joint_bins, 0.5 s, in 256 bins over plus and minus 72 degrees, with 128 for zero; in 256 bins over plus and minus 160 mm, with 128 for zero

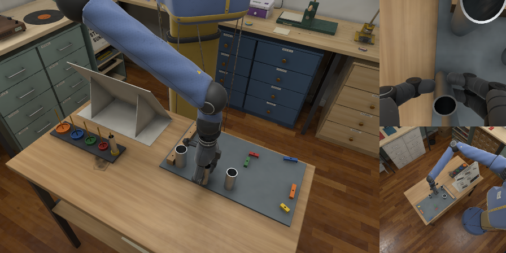R joints 86 35 -116 90 -62 -4 8, 786 -240 53, 0 1 -100, -72 69 0, 20, tips 0 -23 158, 15 16 160, -15 22 160. Torso joints 924. Base. Camera 1317 -474 853, -68 22 -70, 28 96 3

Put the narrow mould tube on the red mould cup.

139 136 129 141 120 132 132 8 128 131 126 128 125 127 128 124 126 125 128 128 128
